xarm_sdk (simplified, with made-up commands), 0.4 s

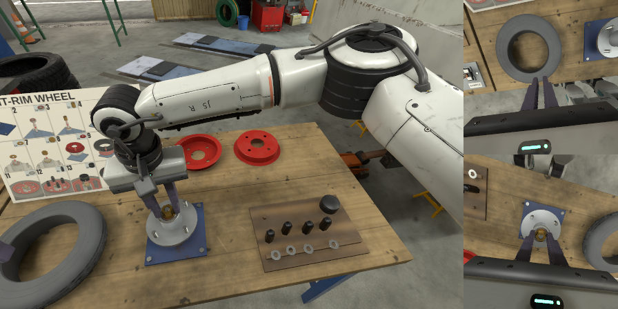R 404 93 942, 0 0 -100, -10 99 0, 31. L 331 359 998, 0 0 -100, 0 -100 0, 12. Base. Camera 149 -13 1364, 68 -11 -72, -16 -99 0
right.set_servo_cartesian([403.9, 93.3, 942.0, -179.9, -0.1, -174.2])
right.set_gripper_position(207)
left.set_servo_cartesian([331.0, 359.2, 997.8, 179.8, 0.1, 0.0])
left.set_gripper_position(81)
base.move(0.0, 0.0, 0.0)

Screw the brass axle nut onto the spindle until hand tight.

right.set_servo_cartesian([403.9, 93.0, 941.9, -179.8, -0.1, -122.9])
left.set_servo_cartesian([331.0, 359.3, 997.7, 179.9, 0.2, 0.0])
